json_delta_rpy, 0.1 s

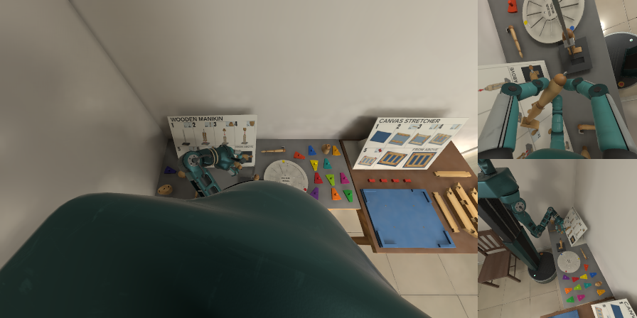R 350 152 972, 27 -34 -90, -84 37 -39, 26, tips 0 -25 153, 17 10 151, -17 10 151. Base. Head 23 64. Camera 88 25 1620, 41 18 -90, 39 -92 0

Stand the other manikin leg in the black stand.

{"arm": {"position": {"x": -1.2, "y": -5.1, "z": -0.9}, "rotation": {"roll": -4.4, "pitch": 1.4, "yaw": 1.2}, "grip": 0.07}}
